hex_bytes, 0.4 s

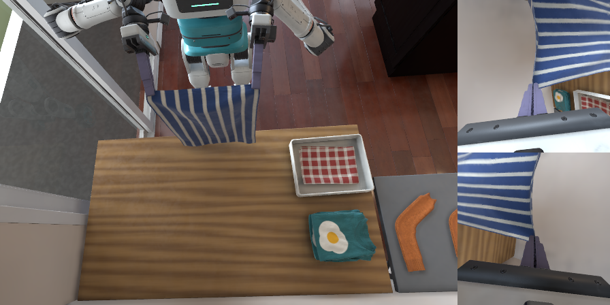R -272 619 386, 16 40 -90, 2 -92 -40, 2. L 34 618 395, -9 40 -91, -2 91 40, 2. Base. Camera 1899, -7 95 30, 100 7 0

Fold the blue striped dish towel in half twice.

800800800800800800F91800800800800800800F9F800800800
